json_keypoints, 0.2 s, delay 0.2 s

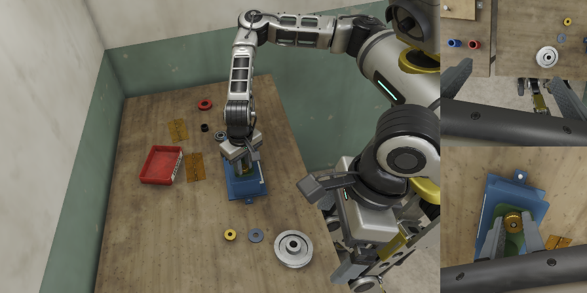R 439 -100 891, 1 -3 -100, 91 41 0, 24. L 387 310 1168, 27 -7 -96, -26 -97 0, 110. Base. Camera 543 540 1648, -5 -70 -71, -97 21 -14
{"right": {"points": [437.9, -96.7, 1011.4, 418.8, -109.3, 891.5, 459.1, -91.5, 891.3]}, "left": {"points": [355.1, 317.9, 1283.6, 370.5, 246.8, 1168.1, 403.8, 372.5, 1168.3]}, "base": [0.0, 0.0, 0.000]}

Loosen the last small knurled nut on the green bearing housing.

{"right": {"points": [439.9, -96.2, 1012.4, 437.1, -110.2, 892.8, 441.2, -90.5, 892.1]}, "left": {"points": [355.5, 318.0, 1283.3, 370.8, 246.8, 1167.9, 404.1, 372.5, 1168.1]}}
